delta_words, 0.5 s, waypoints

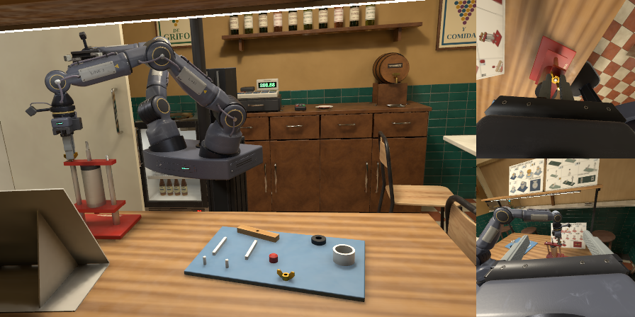R -622 -68 1494, 20 7 -98, -98 3 -20, 110. L -536 240 1090, 0 100 0, -18 0 98, 15. Base. Camera 491, -1 25 97, 100 5 0

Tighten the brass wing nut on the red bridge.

R right 1 tipaway 0 L left 1 down 1 cw 53 close 15 B500500500
